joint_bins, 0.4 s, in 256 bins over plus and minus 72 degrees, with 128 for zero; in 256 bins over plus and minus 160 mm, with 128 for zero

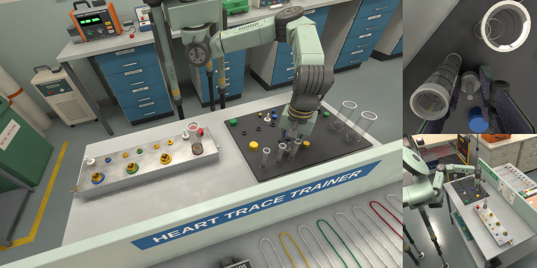R joints -67 104 92 98 76 86 16, 725 154 30, 0 0 -100, -72 -69 0, 24. Torso joints 606. Base. Camera 1040 -175 521, -69 11 -71, 26 96 -11

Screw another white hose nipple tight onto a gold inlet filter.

128 132 123 126 123 133 129 31 128 128 128 128
